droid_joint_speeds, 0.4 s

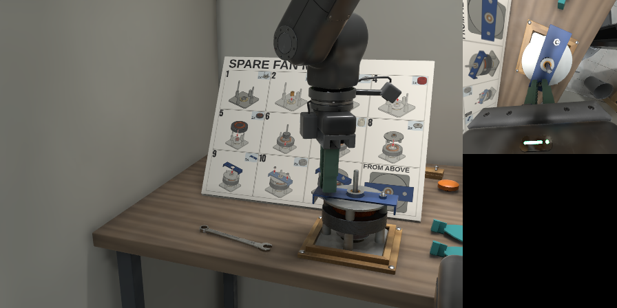R joints -60 36 108 0 36 125, 305 299 102, 0 0 -100, -91 -42 0, 9. Torso joints 527. Base. Camera -423 157 383, 88 37 -30, 38 -92 -2

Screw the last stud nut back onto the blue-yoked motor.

[0.00, 0.00, 0.01, 0.00, -0.01, 1.56, 0.78, 0.000, 0.000, 0.000, 0.000]
